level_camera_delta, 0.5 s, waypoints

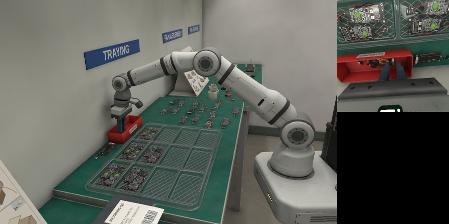R -232 489 1087, -13 99 4, -32 0 -95, 19. Base. Camera 1410, -1 35 94, 100 3 0

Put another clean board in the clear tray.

R584478560499499498500 B500500500
